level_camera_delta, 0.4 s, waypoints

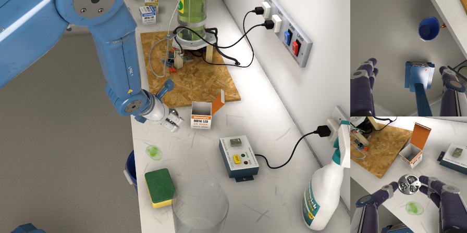R -18 651 688, 38 76 52, 68 15 -72, 43, tips 0 -30 145, 12 29 147, -12 30 147. L -414 555 1059, 0 100 0, 81 0 -59, 126, tips 0 75 145, 12 -74 147, -12 -74 147. Camera 764, 0 69 73, 100 0 0

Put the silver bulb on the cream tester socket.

R517490509492484520485t500510498i500492499m500493498 L500500500500500500500
